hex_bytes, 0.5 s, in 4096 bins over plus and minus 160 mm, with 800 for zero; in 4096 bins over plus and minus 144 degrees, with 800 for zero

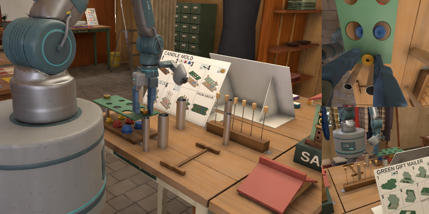R -36 406 1119, -1 100 -1, 90 1 44, 40. Base. Camera 522, 1 33 94, 100 -3 0

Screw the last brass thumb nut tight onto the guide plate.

8D177E7F88018004848F4800800800
